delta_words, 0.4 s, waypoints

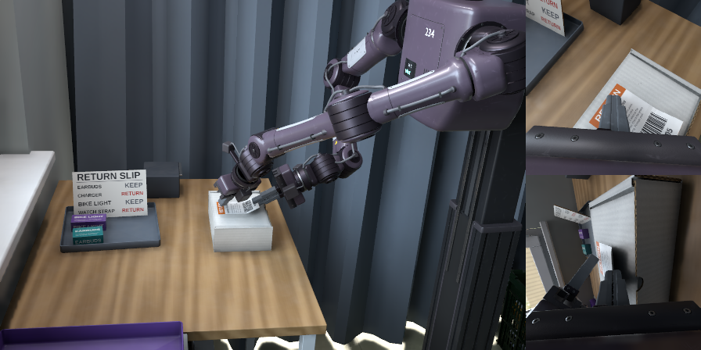R 23 702 1478, -88 46 -13, 46 89 7, 0. L -68 700 1466, -39 78 49, 78 0 62, 0. Base. Camera 792, 2 39 92, 100 -6 0

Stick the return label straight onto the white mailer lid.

R right 0 tipaway 0 open 11 L down 9 near 1 tipaway 0 open 1 B500500500
